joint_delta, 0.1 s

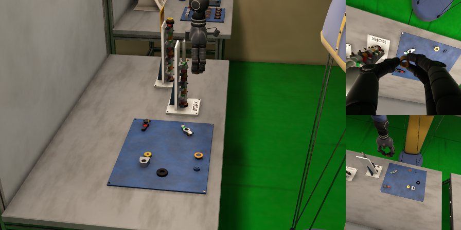R joints 98 55 -119 123 -68 -9 61, 589 -321 283, 1 0 -100, -8 100 0, 14, tips 0 -19 176, 15 17 178, -15 18 178. Torso joints 899. Base. Camera 667 1321 1022, 1 -86 -51, -100 -1 0

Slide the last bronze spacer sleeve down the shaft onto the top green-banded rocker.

R542525512505463543485487t500506498i500496499m500495499
